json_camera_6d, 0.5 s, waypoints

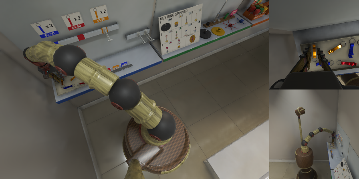R -568 -80 919, -2 41 91, 94 -29 16, 22. Base. Camera 825, 1 -45 -89
{"arm": {"position": [-0.568, -0.080, 0.919], "rotation": [-0.331, -0.863, 0.381, 0.943, -0.293, 0.156], "gripper": 0.022}, "base": [0.000, 0.000, 0.000]}

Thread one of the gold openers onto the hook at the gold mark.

{"arm": {"position": [-0.569, -0.074, 0.933], "rotation": [-0.331, -0.864, 0.380, 0.943, -0.293, 0.157], "gripper": 0.022}, "base": [0.000, 0.000, 0.000]}
